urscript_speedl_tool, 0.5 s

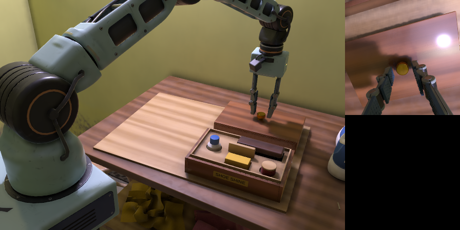R 277 505 906, 0 100 -1, -89 1 45, 39. Base. Camera 592, 0 50 86, 100 0 0

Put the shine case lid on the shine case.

speedl(in_tool([0.001, 0.001, 0.025, 0.00, 0.00, 0.00]), a=5)
rq_move(184)
set_base([0.000, 0.000, 0.000])
